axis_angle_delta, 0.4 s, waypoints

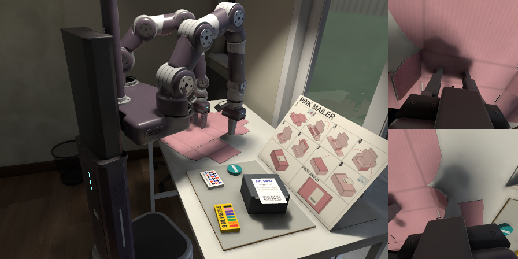R 383 -183 875, 0 -1 -100, 5 -100 1, 0. L 372 23 835, 0 0 -100, 5 -100 0, 50. Base. Camera -457 -872 1433, 59 66 -46, 76 -65 4

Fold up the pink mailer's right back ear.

right position: 0.0 3.0 1.4; rotation: 1.00 0.01 0.00 1.5
left position: -0.1 0.0 -0.7; rotation: 0.57 0.82 0.02 0.2; gripper: 5.0
base: 0.0 0.0 0.0
